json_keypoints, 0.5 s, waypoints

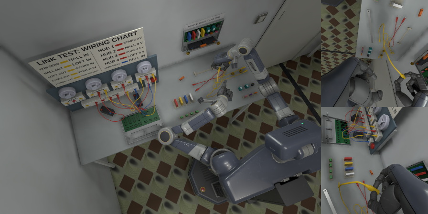R 595 -45 392, -15 -11 -98, 63 75 -18, 0, tips 18 35 106, 19 56 108, 6 45 63, -11 43 56, -22 42 51. L 473 -11 439, 77 -64 0, 17 20 97, 16, tips 15 -25 124, 16 -68 125, 6 -43 75, -10 -40 66, -22 -39 59. Base. Camera 90 488 1474, 34 -10 -93, -34 -94 -3
{"right": {"points": [613.1, -32.2, 510.3, 588.9, -52.7, 394.1, 601.9, -37.3, 390.5], "thumb": [18.1, 35.1, 105.8], "index": [18.9, 55.7, 107.6], "middle": [6.3, 45.5, 62.6], "ring": [-10.5, 42.6, 55.6], "little": [-22.2, 41.8, 50.8]}, "left": {"points": [381.4, 66.5, 439.4, 476.2, -7.2, 456.6, 470.3, -14.2, 422.3], "thumb": [15.2, -25.2, 124.2], "index": [15.6, -68.0, 125.2], "middle": [6.4, -43.4, 74.5], "ring": [-10.1, -40.3, 65.8], "little": [-21.6, -38.9, 59.3]}, "base": [0.0, 0.0, 0.000]}

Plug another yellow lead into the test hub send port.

{"right": {"points": [613.2, -32.0, 510.3, 589.1, -52.3, 394.1, 601.8, -37.2, 390.6], "thumb": [19.1, 45.4, 101.6], "index": [21.6, 42.7, 97.8], "middle": [6.3, 45.5, 62.7], "ring": [-10.8, 42.8, 55.3], "little": [-21.7, 41.8, 50.7]}, "left": {"points": [429.0, 50.7, 417.2, 525.8, -20.6, 432.8, 519.7, -27.5, 398.5], "thumb": [15.1, -25.1, 124.2], "index": [15.4, -68.3, 125.2], "ring": [-10.2, -40.3, 65.4], "little": [-21.4, -38.9, 59.1]}, "base": [0.1, 0.0, 0.000]}
